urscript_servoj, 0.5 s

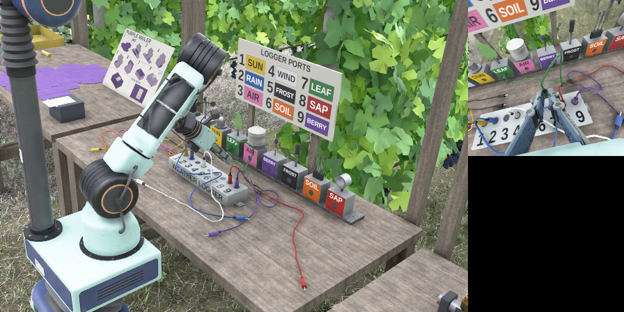R joints 9 40 52 120 -110 51 120, 569 227 125, 71 -1 -71, 0 -100 1, 11. Torso joints 367. Base. Camera -454 -942 922, 60 66 -45, 75 -65 5
servoj([0.1495, 0.7012, 0.9068, 2.1024, -1.9263, 0.8822, 2.0914])
rq_move(234)
set_torso([0.367])
set_base([0.000, 0.000, 0.0000])

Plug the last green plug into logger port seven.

servoj([0.1277, 0.7654, 0.8723, 2.1149, -2.0208, 0.9070, 2.1734])
rq_move(255)
